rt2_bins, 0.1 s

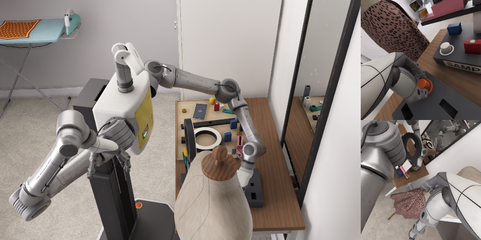R 129 -427 570, -3 -22 -97, 76 63 -17, 104, tips 9 -10 133, 25 112 135, 7 113 135, -11 113 131. L 557 -43 64, -1 0 -100, 25 97 -1, 21, tips 15 -31 134, 27 -67 136, 7 -68 135, -11 -47 60. Base. Camera 588 -1190 1515, -19 73 -65, 98 22 -4

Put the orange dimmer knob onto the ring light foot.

0 128 128 128 128 128 128 0 128 128 128 128 128 128 128 128 128 128 128 128 128 128 128 128 128 127 205 129 132 129 128 126 128 128 126 128 128 128 128 128 128 128
